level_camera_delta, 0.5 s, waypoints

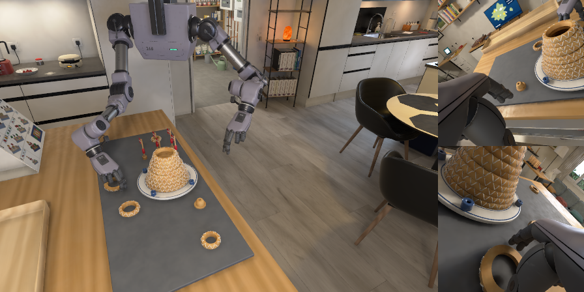R -432 703 844, 0 100 0, 83 0 -56, 95, tips 15 -8 124, 25 101 126, 5 101 126, -11 40 66, -27 37 59. L 65 548 906, 0 100 0, 54 0 84, 96, tips 15 12 123, 26 -102 125, 5 -106 125, -11 -40 66, -27 -38 60. Base. Camera 1583, 0 53 85, 100 -1 0

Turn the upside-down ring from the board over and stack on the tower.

R500502500500500500491t500506500i500497500m500496500r500499499l500500500 L500500500500500500499t499500500i501497499m500499500r500500500l500500500
